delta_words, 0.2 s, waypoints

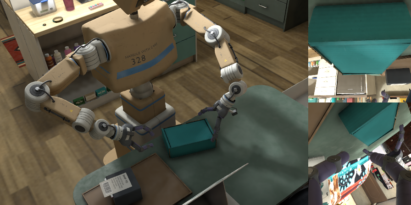R -112 1055 1031, 79 56 24, 12 -53 84, 30, tips 0 -23 146, 0 23 147. L 132 1120 1152, -60 79 -13, 22 0 -97, 126, tips 0 89 137, 0 -89 137. Base. Camera 1196, -6 64 77, 100 9 0

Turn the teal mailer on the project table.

R left 37 down 1 near 52 tipaway 5 cw 5 tipright 2 close 3t500501500i500499499 L left 14 down 18 near 4 tipright 1t500499501i500500500 B500500500
